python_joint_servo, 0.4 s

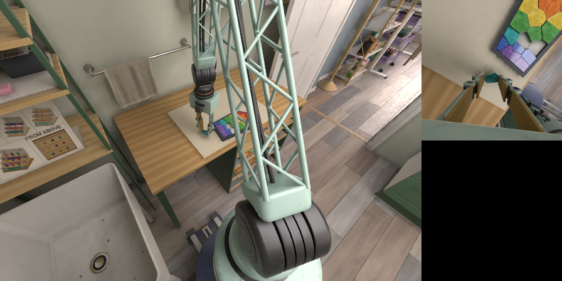R joints 21 40 127 0 12 47, 589 -213 67, 0 0 -100, -93 -38 0, 44. Torso joints 160. Base. Camera 40 165 784, 51 -38 -77, -60 -80 0
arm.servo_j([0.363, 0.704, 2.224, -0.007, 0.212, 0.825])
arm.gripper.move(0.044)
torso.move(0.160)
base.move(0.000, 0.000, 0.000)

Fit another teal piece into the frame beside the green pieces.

arm.servo_j([0.430, 0.678, 2.203, 0.010, 0.260, 0.202])
arm.gripper.move(0.030)
